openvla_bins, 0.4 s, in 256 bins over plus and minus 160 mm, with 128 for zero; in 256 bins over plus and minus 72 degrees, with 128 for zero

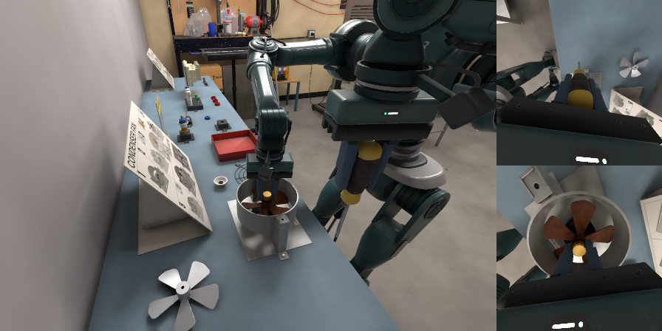R 51 80 610, 0 83 56, -100 2 -4, 24. L 153 19 322, 1 83 56, -100 3 -3, 29. Base. Camera 508, 0 -83 -56

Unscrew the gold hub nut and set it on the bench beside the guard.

128 128 128 129 56 79 0 128 128 128 128 128 128 0 128 128 128
